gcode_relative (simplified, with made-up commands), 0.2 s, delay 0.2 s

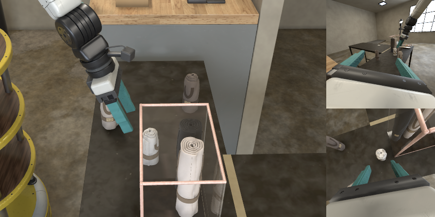R 658 -304 138, 37 -2 -93, -6 -100 0, 70. L 547 220 238, 59 -81 -7, -78 -55 -29, 110. Camera 694 -1105 770, 5 80 -60, 100 -5 2

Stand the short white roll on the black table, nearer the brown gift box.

T1 G91 G1 X12.1 Y-0.4 Z-7.1 A-0.1 B-1.6 C-8.0 S70.0
T2 G91 G1 X0.0 Y0.4 Z-0.1
